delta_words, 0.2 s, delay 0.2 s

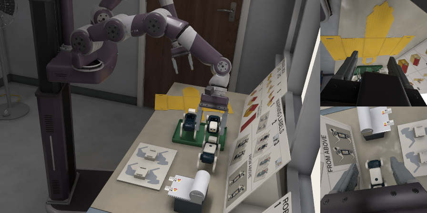R 209 652 1057, -13 88 -45, -96 1 29, 76. L 165 705 1736, 27 84 -46, 95 -30 2, 72. Base. Camera 1636, 2 47 88, 100 -5 0

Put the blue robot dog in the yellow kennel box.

R away 1 L away 1 B532570490
